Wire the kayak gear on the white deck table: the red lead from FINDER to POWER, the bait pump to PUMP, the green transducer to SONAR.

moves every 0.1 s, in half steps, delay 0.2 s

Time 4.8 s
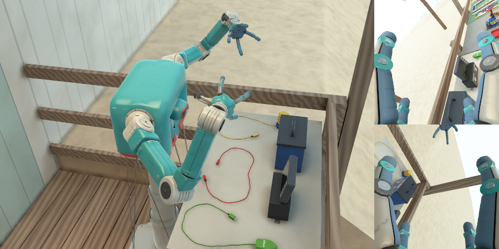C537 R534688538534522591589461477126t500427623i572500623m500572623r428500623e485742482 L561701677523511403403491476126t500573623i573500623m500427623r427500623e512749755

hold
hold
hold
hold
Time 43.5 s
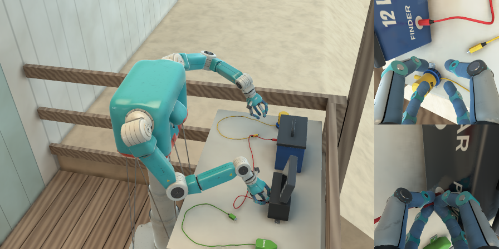C537 R579833551554583486538461416003t500488620i504500616m500504616r486500622e480803545 L589812682544588483417533456034t500524623i524500623m500476623r476500623e520760746

hold
hold
hold
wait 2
Rt500516489i481500485m500482486r527500481 L490504502500492500500
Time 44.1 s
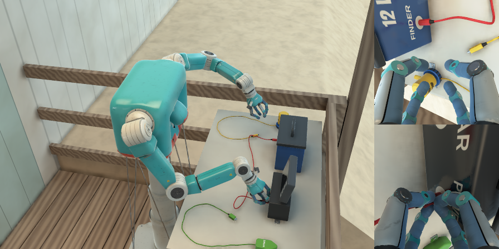C537 R579833551554583486538461416003t500488620i504500616m500504616r486500622e479803545 L590812682544588483417533456034t500524623i524500623m500476623r476500623e520760746

Rt500501500i499500500m500499500r501500500 L482510503500484500500
Rt500498500i501500500m500501500r499500500 L472514505500476500500
Rt500498500i502500500m500502500r497500500 L466516504500470500500
R496498501t500497499i502500499m500502499r497500499 L465518506502468500500
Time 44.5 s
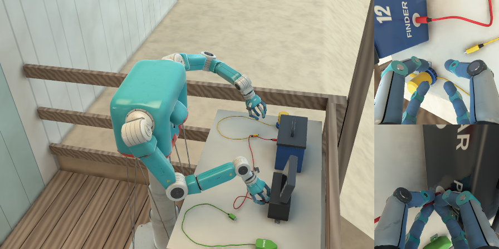C537 R579833551554583486538461416004t500487620i506500617m500505617r486500622e479803545 L588814682545588485419533451034t500524623i524500623m500476623r476500623e519761746

R494496501t500494501i508500502m500507502r494500500 L465518506502468498500
R490492502t500491502i513500504m500511504r493500500 L465518506499468496500
R486486502t500490503i512500504m500512505 L463518507499468496500
R480478503t500496502i509500503m500510504r497500501 L465520506499470496500
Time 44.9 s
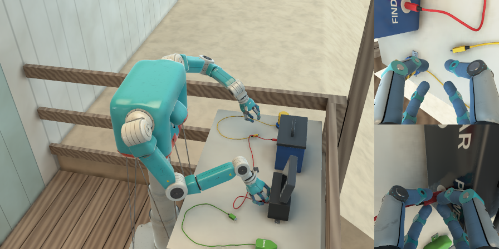C537 R578833551554583486538461416013t500483620i510500618m500509617r481500622e479804545 L581818684548588497433534434034t500524623i524500623m500476623r476500623e516767745

R472470501i505500502 L466522504499470496500
R459460489i503500501m500504501 L472522503499472496500
R451450474i502500501 L478524504501476496500
R448446456500500502500 L490524502501484496500
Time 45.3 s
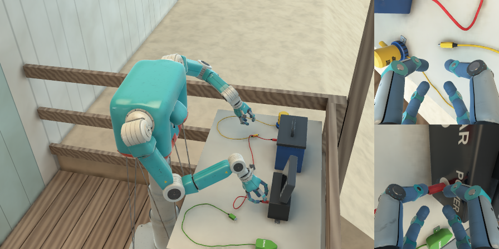C537 R573828551554583486538461416032t500476623i522500622m500522623r476500623e476805545 L572823685550586510454536419034t500524623i524500623m500476623r476500623e512774743

R447448440501500506500 L500524500500490498500
R451452428501500508500e483498452 L502514500
R456458423501500508500e489494449
R463464427501500508500
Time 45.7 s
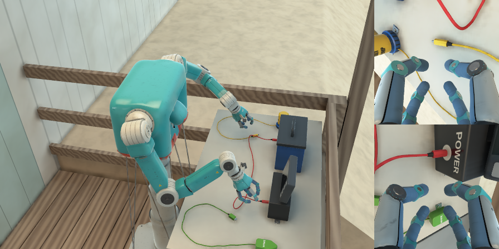C537 R561817541552584486539462416034t500476623i523500623m500523623r476500623e470807540 L571829686550585516464537414034t500524623i524500623m500476623r476500623e510779740

R468470437501500508500
R477478451
R486486466501500504500
R493492481
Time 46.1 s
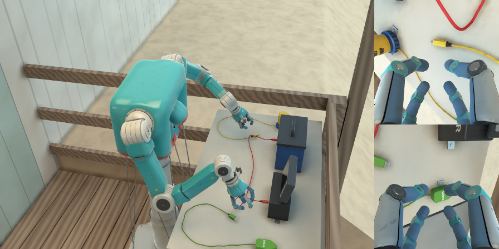C537 R554810525547587487541466416034t500476623i523500623m500523623r476500623e469805531 L571829686550585516464537414034t500524623i524500623m500476623r476500623e510779740

R499496494500500500500
R500498500
hold
L502500500
L510512498
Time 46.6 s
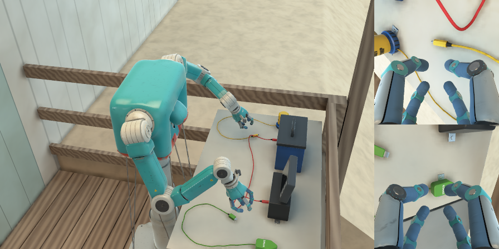C537 R552809522546588488542466416034t500476623i523500623m500523623r476500623e468805528 L571829686550585516464537414034t500524623i524500623m500476623r476500623e510779740

L518526497500500498500
L526538495e516504487
L530544495e528494485
L528540495500502500500e526494485
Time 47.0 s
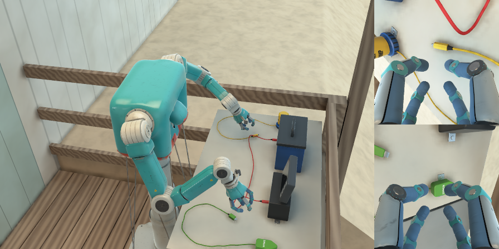C537 R552809522546588488541466416034t500476623i523500623m500523623r476500623e468805528 L573832685551585516465538414034t500524623i524500623m500476623r476500623e511780739

L523532494e520498486
L517526495e518500487
L516522497e514500487
L512518498e510500490
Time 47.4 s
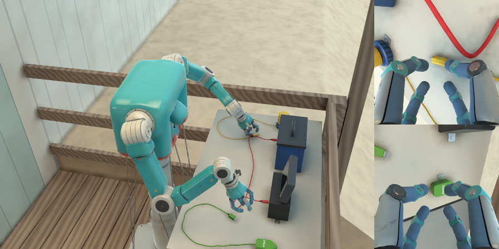C537 R553809522546588488541466416034t500476623i523500623m500523623r476500623e468805528 L579842684551585516464538415034t500524623i524500623m500476623r476500623e516780736

L508512499e509500492
L502506500e506500497
hold
hold
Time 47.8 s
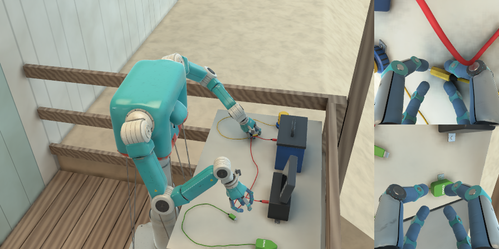C537 R552809522546588488541466416034t500476623i523500623m500523623r476500623e468805528 L582846683551584516464538415033t500523623i524500623m500476623r477500623e519779734

Lt500502501r498500500
Lt500497501i496500500m500504500r503500500
L498504500t500489500i489500500m500512500r511500500
Lt500489500i488500500m500512500
L498502502t500495500i489500500m500508500r510500500
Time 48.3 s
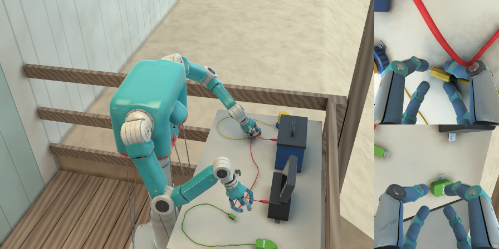C537 R552809522546588488541466415034t500476623i523500623m500523623r476500623e468805528 L582846683551585515464537415031t500522623i523500623m500477623r477500623e519779734

Lt500502500i494500500m500506500r497500500
Lt500490495i489500494m500512494r513500494
Lt500475484i472500477m500530476r533500476
Lt500464471i462500458m500539456r545500456
